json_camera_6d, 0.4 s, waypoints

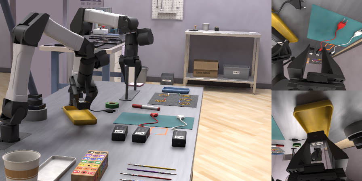R -212 57 1841, -21 73 65, -93 5 -36, 48. L -23 -39 1951, -5 97 -25, 100 3 -7, 41. Camera 484, 3 -98 -19
{"right": {"position": [-0.212, 0.057, 1.841], "rotation": [0.297, 0.681, -0.669, -0.932, 0.053, -0.360], "gripper": 0.048}, "left": {"position": [-0.023, -0.039, 1.951], "rotation": [0.063, 0.253, 0.965, 0.997, 0.030, -0.073], "gripper": 0.041}}

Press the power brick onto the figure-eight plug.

{"right": {"position": [-0.217, 0.099, 1.851], "rotation": [0.301, 0.694, -0.654, -0.934, 0.074, -0.351], "gripper": 0.038}, "left": {"position": [-0.023, -0.039, 1.951], "rotation": [0.064, 0.253, 0.965, 0.997, 0.030, -0.074], "gripper": 0.041}}
